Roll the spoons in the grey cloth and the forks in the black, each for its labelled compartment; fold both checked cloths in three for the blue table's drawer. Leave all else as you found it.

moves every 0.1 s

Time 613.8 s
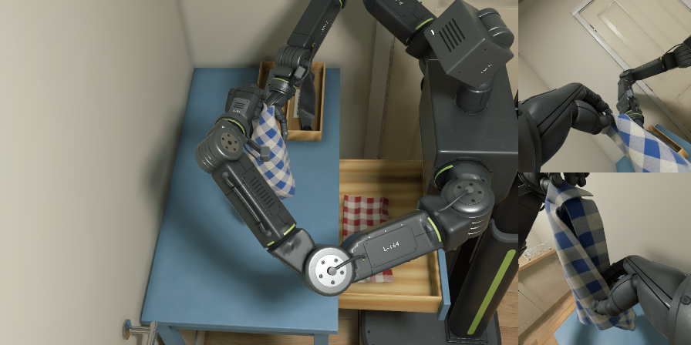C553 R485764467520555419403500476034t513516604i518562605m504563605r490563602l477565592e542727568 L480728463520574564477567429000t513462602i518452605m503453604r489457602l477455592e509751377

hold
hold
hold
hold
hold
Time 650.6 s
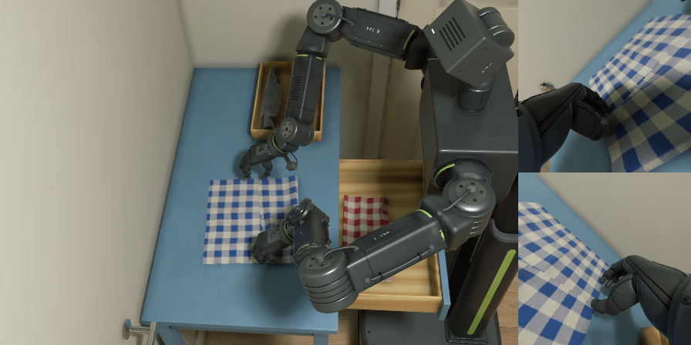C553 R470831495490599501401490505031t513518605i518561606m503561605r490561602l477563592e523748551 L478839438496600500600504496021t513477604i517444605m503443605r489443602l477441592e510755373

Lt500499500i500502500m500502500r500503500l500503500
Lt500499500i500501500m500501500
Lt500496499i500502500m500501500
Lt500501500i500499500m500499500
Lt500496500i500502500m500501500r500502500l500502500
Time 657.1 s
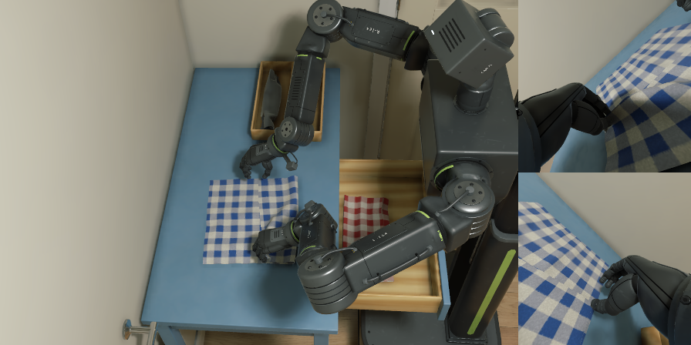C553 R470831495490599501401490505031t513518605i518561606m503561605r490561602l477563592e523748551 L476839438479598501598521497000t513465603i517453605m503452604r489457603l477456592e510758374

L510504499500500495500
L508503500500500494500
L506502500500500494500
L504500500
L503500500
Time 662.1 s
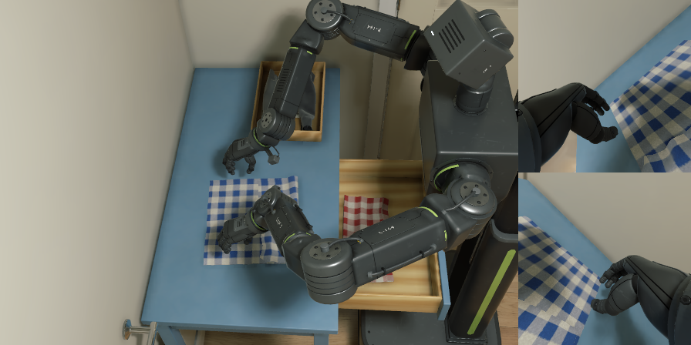C553 R459822492493600500400493503031t513518605i518561606m503561605r490561602l477563592e521742547 L458823437493600500600507497030t513482604i518439605m503440605r489439602l476437592e511745373

R478513502e491508484 L477513502
R471517502500500498500e490515482 L470518503500500498500
R467521503e490524482 L466522502500500498500
R468524503500500498500e491531483 L468525502500500498500
R473528503500500498500 L472527502500500498500
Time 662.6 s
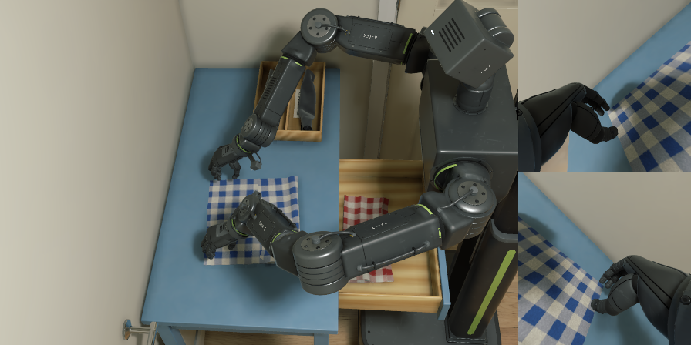C553 R448830493496600500400496503030t513518605i518560606m503560605r490561602l477562592e518749541 L446831438497600500600503496030t513482604i518439605m503440605r489439602l476437592e507750381

R479530503500500498500 L478529502
R487525501 L487524501500500499500
R494519501 L495518501
R499512500 L500512501
R501509501 L501508500
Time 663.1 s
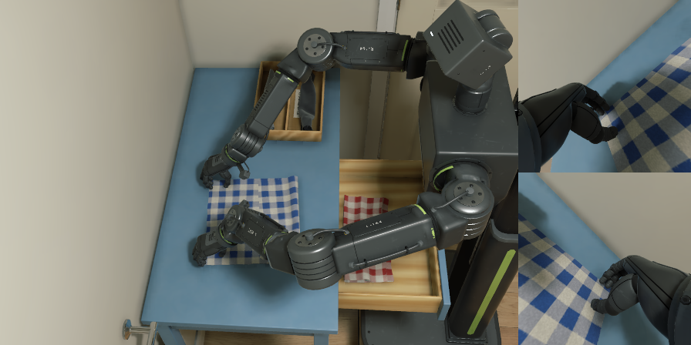C553 R442840494498600500400498503030t513518605i518560606m503560605r490561602l477562592e516758535 L440840438499600500600501496030t513482604i518439605m503440605r489439602l476437592e505757386

R502506500 L501506500
R501504500 L501504500e499502505
hold
hold
Rt499500500m501501500 Lt500498500i500501500r500504500l500504500
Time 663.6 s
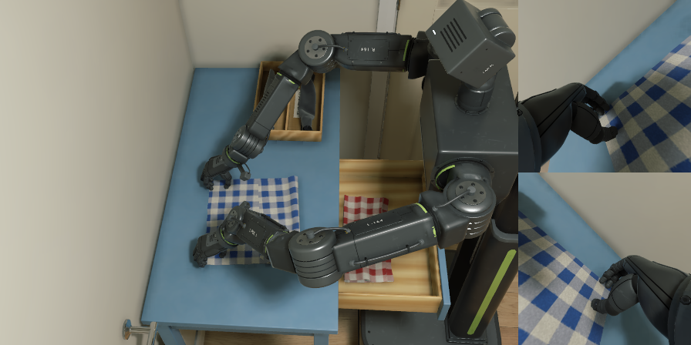C553 R442841494498600500400498503029t513518604i518560606m503560605r490561602l477562592e516758534 L441841438498600500600502496030t512482604i518439605m503440605r489439602l476437592e505757387

Lt501493499i500504499m500502499r500505500l500506500
Ri500500499 Lt501488498i500506499m500503499
hold
Lm500502500r500502500
R501503501 Lt500499500r500502500l501502500
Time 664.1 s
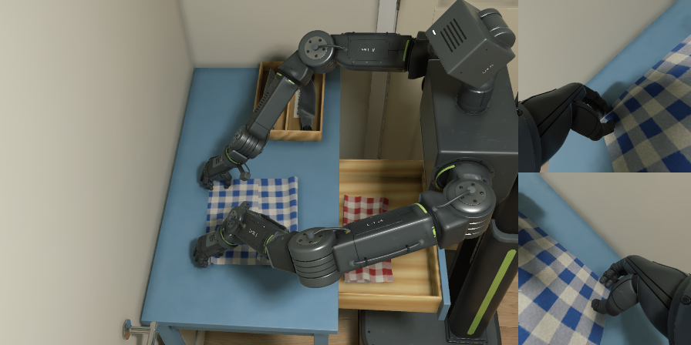C553 R442841494498600500400498503030t512518604i518560605m504560605r490561602l477562592e516759534 L440841438498600500600502496015t513471602i518444604m503443604r489444602l476443592e505758388

Ri500500501 Lt500503501m500501501r500503500
Rt500502501i500499501m500498500r500497500l500498500 Li500500501l500502500
Rt500504500m500499500r500495500l500495500 Lt500504502i500499501m500500501r501500500l500500499
Rt501511498i500496499m500497499r500494500l500495500 Lt499506502i500498501m500499501r500496500l500497500
Rt502519495i500491498m500494499r500495500l500495500 L501503500t499507502i500497501r500495500l500495500
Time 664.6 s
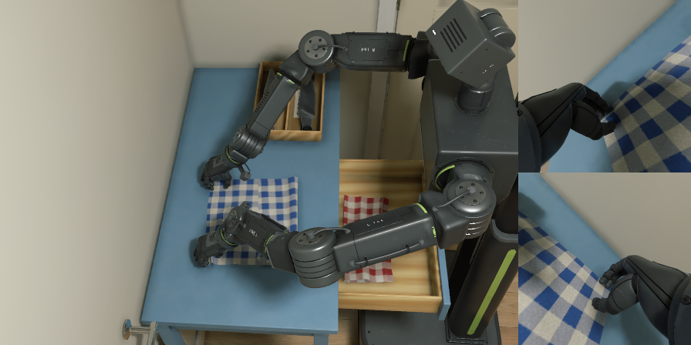C553 R442841494498600500400498503023t513523604i518558605m504558605r490556602l477558592e516758534 L440841438498600500600502496017t513473603i518444605m503443605r490445602l477443592e505758387

Lt499504501i500498500r500498500l500498500
Rt501512496i500493498m500495499r500497500l500497500 Lt499505501i500500501m500501500
Ri500495499m500497500r500497500l500497500 Lt499505501
Rt499499501i500498500r500497500l500497500 Lt500506502m500501501
Rt499495503i500501501m500500501 Lt500506501
Rt500501501i500498500m500498500r500498500l500498500 Lt500502500i500502499r500503500l500503500
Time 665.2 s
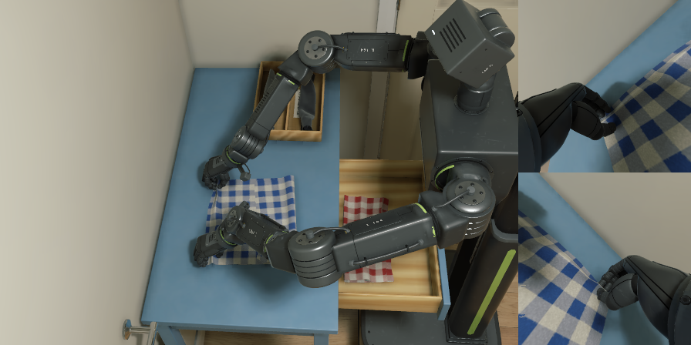C553 R442841494498600500400498503003t514535601i518550604m504552604r490551602l476553592e516759534 L440841439498600500600502496018t513475604i518445606m503444605r490444602l477442592e505757387

Rt500501500i500499500r500498500l500498500 Lt500494498i500506498m500502499r500507500l500507500
Rt500500501m500499500r500497500l500497500 Lt501487497i500509498m500503499
Rt499497501i500501501m499500501 Lt502483495i500509497m500504498
Rt500501500i500499500m500499501 Lm500503499
Rt500504499i500498500r500499500l501499500 Li499505499m500502500r500501500l500501500
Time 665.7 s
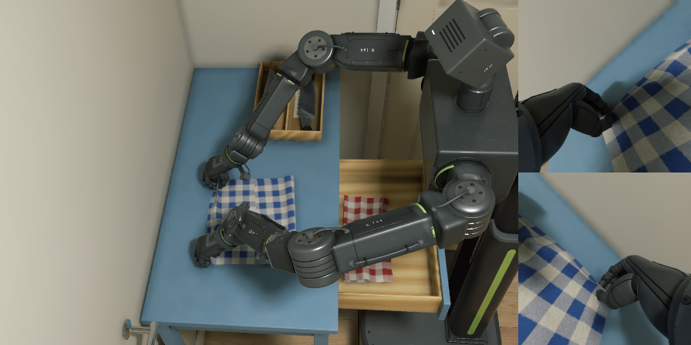C553 R441841494498600500400498503002t513535602i518549604m504549604r490548602l476549592e516759535 L440842438498600500600502496001t514464601i518452603m503449603r490451602l477449592e505758387

Rt501506498i500497500m500498500r500499500
Rt501508497i500495499m500497500r500498500l500499500 Lt501493497r500501500l500501500
Rt501509496i499494498m500497499l500498500 Lt501492497i500506498m500502500r500502500l500502500
Rr500498500 Lt501491497r500502500
Rt501510496i499494498m500498499 Lm500502500r500502500l500502500
Li500507498
Lm500503499r500501500l500501500
Rl500499500 Lt501491496r500501500l500501500
Ri500493498 Lt501490496
Lr500501500
Rm500497499
Rr500499500 Li499508498l500501500
hold
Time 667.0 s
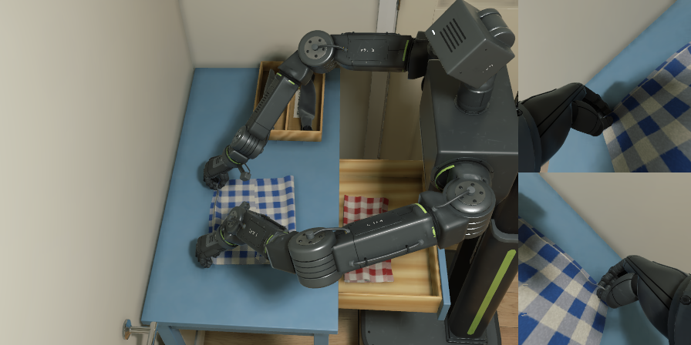C553 R442841494498600500400498503000t513537602i517548604m504547604r490545602l477546592e516759534 L440841438498600500600502496000t514464602i517453605m503451604r490455602l477453592e505758387

hold
R503494500500500501500 L504495499500500502500m500503499r500501500
R505486500500500503500 L506488499500500503500t501489495i500508497
R507480500500501505500 L508482499500500505500
R510479500500501505500 L509479500500500505500l500501500
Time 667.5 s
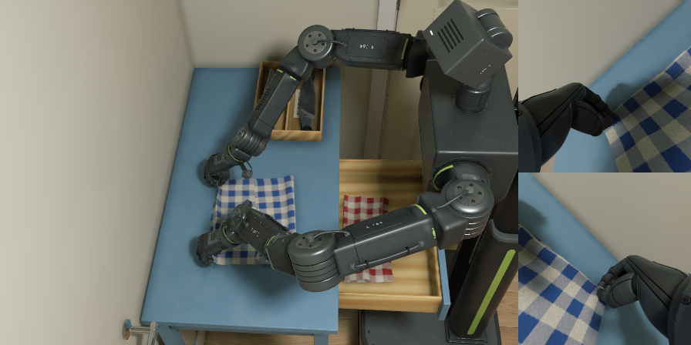C553 R443837494494600500400494504000t513537602i517548604m504547604r490544602l477546592e517756537 L441838438494600500600506496000t513465602i518453605m503452604r490456602l477454592e506756385

R511480500500501505500t501510496i500493498 L511480500500500505500t501488496
R512483500500501504500 L511482500500500504500
R513484500500501505500l500499500 L513484500500500504500e503491491
R515484500500501505500i499492497m500497499r500499500 L515484500500500505500t501488495i499510496m500503499r500501500e503491491
R518485500500501505500 L518485500500500505500
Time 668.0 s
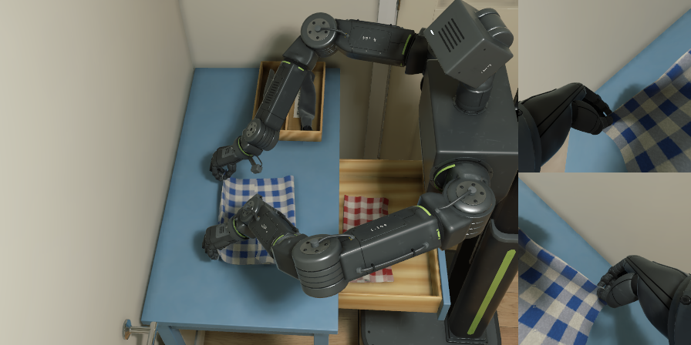C553 R447830494487599501401487505000t513537602i517548605m503546604r490544602l477545592e519752543 L446830438487599500599513496000t513464603i518452605m503452604r490456602l476455592e507752380

R519486499500501505500t501511495 L520486499501500505500
R520488499501501505500i500492497 L521488499501500505500
R521491499501501504500 L521491499500500505500l500501500
R522495499501501504500 L522495499500500504500
R522498499500502503500 L522498499500500503500
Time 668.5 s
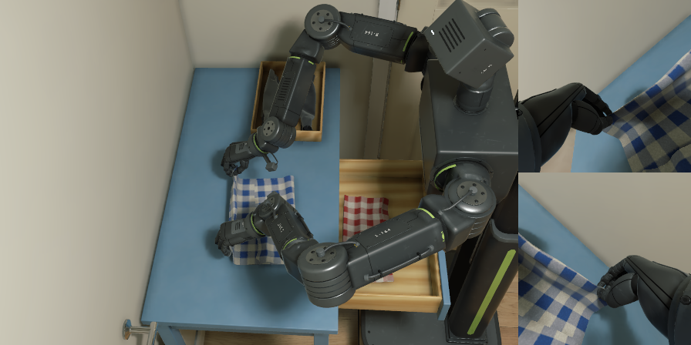C553 R456826493480598502402480507000t513537602i517548605m503546604r490543602l477545592e521750548 L455826438480598501598520497000t513464603i518452605m503452604r490457602l476456592e510751375

R523500499500502503500 L523499499500500503500e503501493
R523500499500502503500 L524500499500500503500e502500496
R524500499500502503500 L524500499500500503500e502501497
R523500500500502502500 L524500499
R522502499500502502500 L523501500500500502500
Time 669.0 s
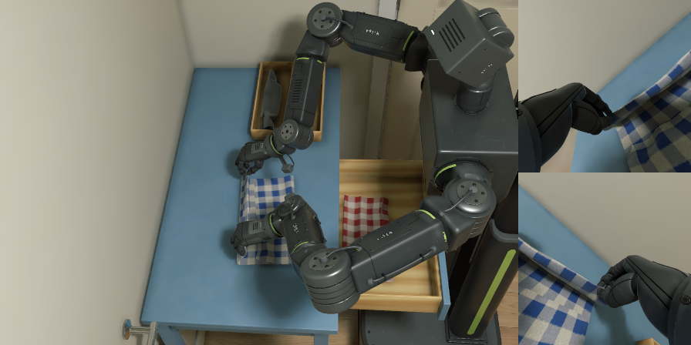C553 R465826493476597502403476510000t513537602i517548605m503546604r490543602l477545592e523751551 L464826437476597501597524497000t513463603i518452605m503452604r490457602l476456592e511752372

R521504500 L522503500
R520507500500501501500 L521507500500500501500
R520509500500501501500 L520510500500500501500
R519511500 L519512500
R519512499 L519512500
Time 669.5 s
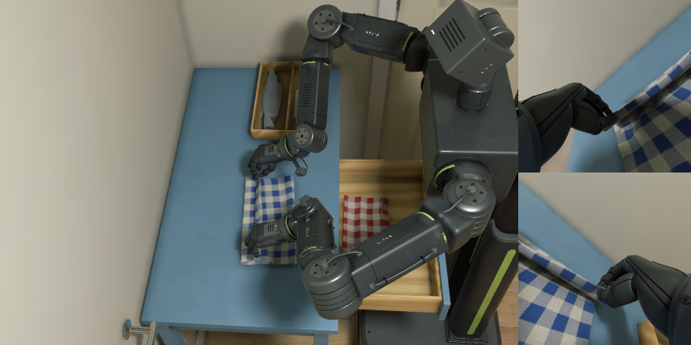C553 R473829493474597503404474511000t513537602i517548605m503546604r490543602l477545592e524754553 L472830438474597501597526497000t513463603i518452605m503452604r490457602l476456592e512755370

R519514499500501500500e499509497 L519514499e499509503
R519517499500502500500e495504491 L519516499
R517517499e491497484 L517517500
R513514500e490490483 L514515500
R509508500501501500500e492493485 L509509500
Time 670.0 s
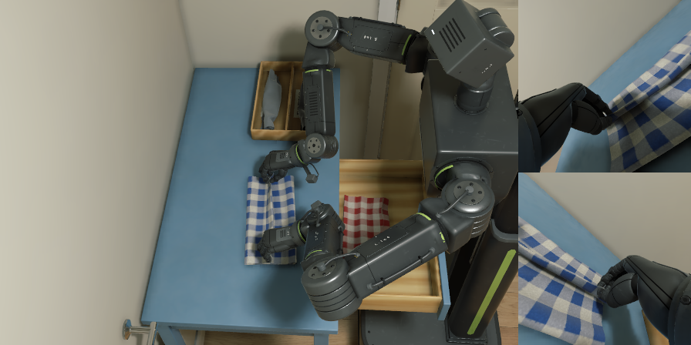C553 R480836493474597503404474513000t513537602i517548605m503546604r490543602l477545592e522755549 L479836437474597501597526497000t512463603i518452605m503452604r490457602l476456592e512759372

Re496496493 L505504500
hold
R501500500
hold
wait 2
R502502500 L502501500
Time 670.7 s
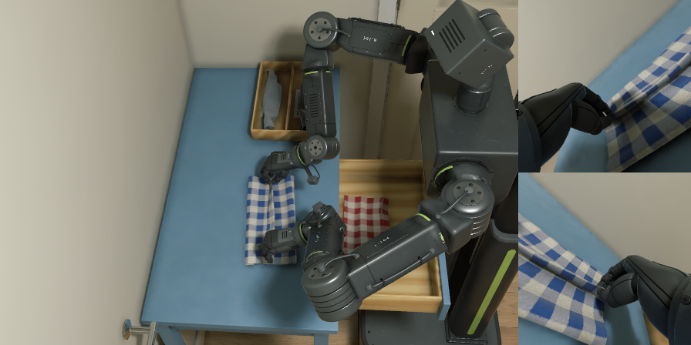C553 R480837493474597504404474513000t513537602i517548605m503546604r490543602l477545592e521754547 L479837437474597501597526497000t512463603i518452605m503452604r490457602l476456592e512760372

R503504500e499500499 L504504500
R503506500500500499500e498501496 L506506500500500499500
R503505500499500498500t502510496 L506506500
R503504500t501507498i500494498m500498500r500501500l500501500 L505504500500500498500t501493497i500508498m501502500r500499500l500498500
R503501500499500498500t500498501i500499500m500502501r500505500l500505500 L503502500500500498500t501502500i500501499m501499500r500495500l499494500
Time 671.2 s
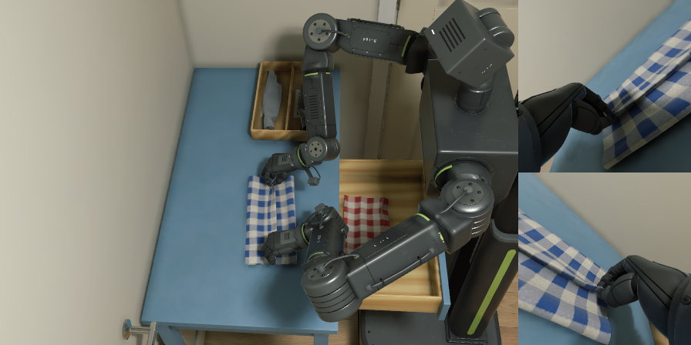C553 R481839493476597503404476514000t513537602i518548605m503547605r490544602l477546592e520754546 L481839437476597501597524497000t513464603i518452605m503452604r490456602l476455592e512762372

R502500501500500497500t500492502i500503501m500504501r500506500l499507500 L502500500500500497500t500508502i500497500m500497501r500493500l500493500
R501499501500500497500t500490502m500504500r500507500l501505500 L501499500500500497500t500508502r500493500l500494500
R501499500500500496500t500488501i500506500m500506500r500507500l500506500 L501499500500500496500t500511502i500494501m500495501r500493500l501493500
R502499499499500495500t500495501i500502500m500502500r500504500l501503500 L502499500500500495500t500505500i500497500m500497500r500496500l501496500
R503499499499500493500t500494500i500505500m500505500r500506500l500506500 L502499500499500493500t500506500i500495500m500495500r500495500l501494500
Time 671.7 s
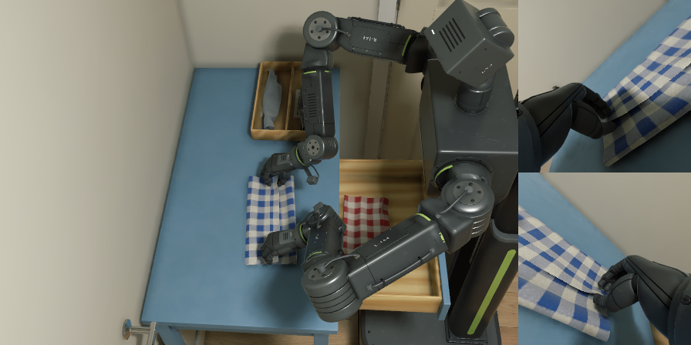C553 R482839493482598503403482514015t513525604i518553605m503552605r490553602l477554592e520753547 L482839437481598501598519497015t513474604i518447605m503447605r490447602l477445592e512761372

R503500500499500492500t500498500i500503500m500503500r500503500l500504500 L503499500499500492500t500501500i500499500m500499500r500499500l500498500
R503499500499500491500t500495500i500506500m500506500r500506500l500506500 L503499500499500491500t500505500i500494500m500495500r500494500l500494500
R504499500498500490500t500498500i500502500m500502500r500502500l500502500 L504499500500500490500t500502500i500497500m500498500r500497500l500498500
R505499499498500490500t500494500i500506500m500506500r500506500l500506500 L505499500500500490500t500506500i500493500m500493500r500493500l500494500
R506499499498500490500t500498500i500502500m500502500r500502500l500502500e503497505 L507499500500500489500t500502500i500498500m500498500r500499500l500499500
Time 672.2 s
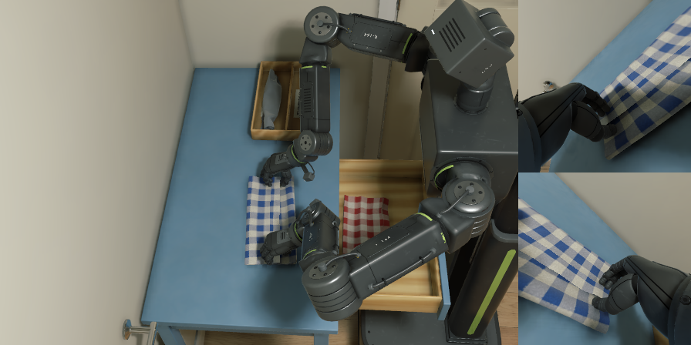C553 R483839492495600501401495514027t513520604i518559605m503559605r490560602l477561592e521750548 L483839437495600500600505497026t513480604i518441605m503441605r490440602l477439592e512758371

R508499499498500489500t500495500i500505500m500505500r500504500l500505500e503498505 L509498500500500489500t500505500i500496500m500495500r500496500l500495500
R511498500499500489500t500498500i500502500m500502500l500502500e504501508 L511498500500500489500t500502500i500499500m500499500r500499500l500498500e500493499
R514498499499500489500t500497500i500503500m500503500r500503500l500503500 L514498500499500489500t500504500i500497500m500497500r500496500l500496500e499492501
R516499500499500491500t500498500 L516499500499500491500m500498500r500498500l500498500e499493500
R515499500499500494500 L515499500499500493500
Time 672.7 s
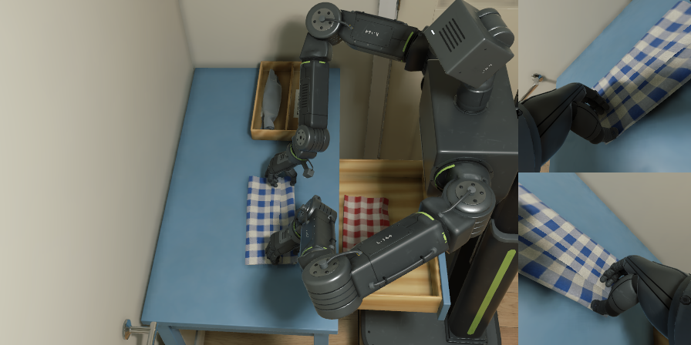C553 R489839492510599499402510514034t513516604i518563605m503563605r489563602l477565592e522750550 L489839437510599500599490497034t512484604i518437605m503437605r490437602l477435592e512755371

R515499500499500496500 L514500500500500496500
R514499500 L512499500
R513499500 L512499500500500499500
R513500500500500499500 L511499500500500499500
R513500500 L511500500
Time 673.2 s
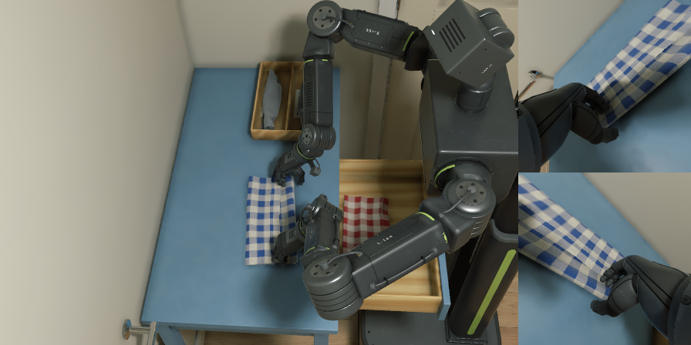C553 R494839492513599498402513514035t513516604i518563605m503563605r489564602l477565592e523750552 L494839437513599500599487497035t512484604i518437605m503437605r490437602l477435592e512755370

R512500499 L511500500
R512499499 L511500499
R512499499 L511499499
R513498499 L512497499
R512496499500500501500 L512496499500500501500
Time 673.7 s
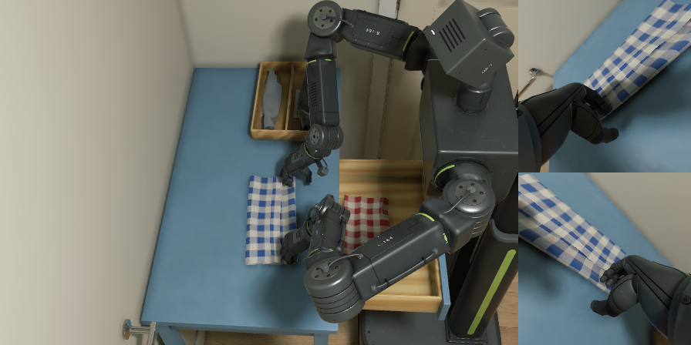C553 R499838492513599498402513514035t513516604i518563605m503563605r489564602l477565592e523750552 L498839437513599500599487497035t512484604i518437605m503437605r490437602l477435592e513756369

R510494500500500502500t500501500i500499500r500498500l500499500 L510494499500500502500t500499500i500501500m500501500r500501500l500501500
R503488500501500505500m500499500r500499500 L504489500500500505500e500496500
R497484500501500508500i500498500m500498500r500499500 L497483501500500508500m500502500l500502500e499491500
R492481501502500510500t500505500i500498500m500499500r500495500l500495500 L492480501500500509500t500495500i500502500m500501500r500506500l500506500
R491482501501500509500t500501500i500499500m500499500r500499500l500500499 L490481501500500509500t500499500i500501500r500501500l500501500
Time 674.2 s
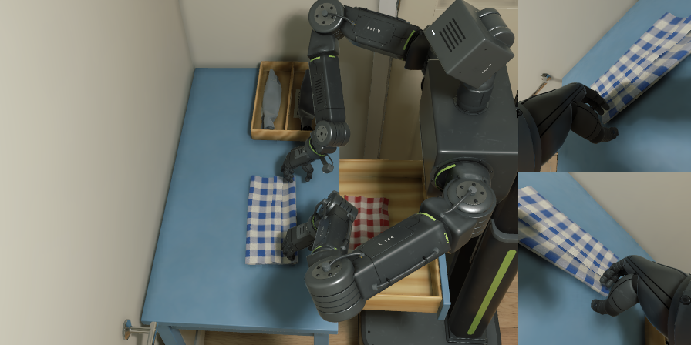C553 R498833492504600500401504514030t513518604i518561605m503562605r490560602l477562592e524748553 L498833437505600500600495497031t512482604i518439605m503438605r490440602l477439592e513754369

R493487501501500506500 L493487501500500507500
R496492500t500498500r500502500l500502500
hold
R501499500
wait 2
R498500500500499501500t500501500i500499500r500498500l500497500 L497499500t500499500i500501500r500502500l500502500
